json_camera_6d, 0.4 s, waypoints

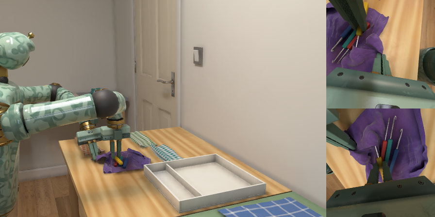R -191 189 1398, 0 98 21, 92 -8 39, 12. L -281 205 1440, 31 89 -33, -91 18 -36, 2. Base. Camera 521, -1 -98 -21
{"right": {"position": [-0.191, 0.189, 1.398], "rotation": [-0.395, -0.198, 0.897, 0.919, -0.080, 0.387], "gripper": 0.012}, "left": {"position": [-0.281, 0.205, 1.440], "rotation": [0.264, -0.413, -0.872, -0.913, 0.185, -0.364], "gripper": 0.002}, "base": [0.000, 0.000, 0.000]}

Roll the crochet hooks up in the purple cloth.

{"right": {"position": [-0.191, 0.189, 1.396], "rotation": [-0.392, -0.199, 0.898, 0.920, -0.084, 0.383], "gripper": 0.009}, "left": {"position": [-0.282, 0.205, 1.439], "rotation": [0.262, -0.413, -0.872, -0.915, 0.182, -0.361], "gripper": 0.004}, "base": [0.000, 0.000, 0.000]}
